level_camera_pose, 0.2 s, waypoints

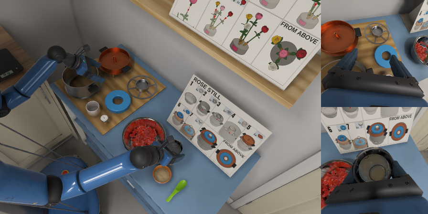R 119 901 375, 62 67 41, 64 -13 -76, 74. L -249 862 762, 65 72 23, 34 0 -94, 94. Base. Camera 1050, 5 83 55, 100 -6 0
R530725344562567541564487424074 L438716441565572523534500406094 B500500500

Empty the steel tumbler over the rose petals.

R520724351558568544571484431064
